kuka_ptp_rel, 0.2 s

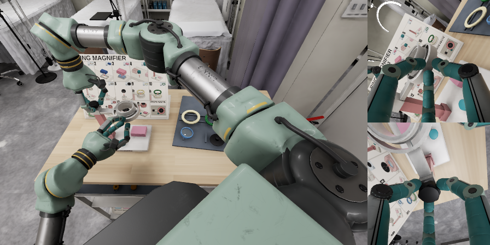R joints 96 11 -95 55 -118 109 102, 630 -84 1012, 0 0 -100, 6 100 0, 29, tips 0 -21 146, 19 11 146, -20 12 147. L joints 25 9 -38 110 -145 51 -148, 505 -128 985, 45 -88 -14, -83 -36 -42, 12, tips 0 14 147, 12 -7 146, -12 -7 146. Torso joints 386. Base. Head -40 49. Camera 87 -50 1418, 50 -42 -75, -64 -77 0

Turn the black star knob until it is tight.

R: PTP_REL {A1 -0.85, A2 -0.44, A3 1.81, A4 -0.73, A5 -2.52, A6 1.90, A7 22.98}
R: GRIP(13.6)
L: GRIP(12.1)
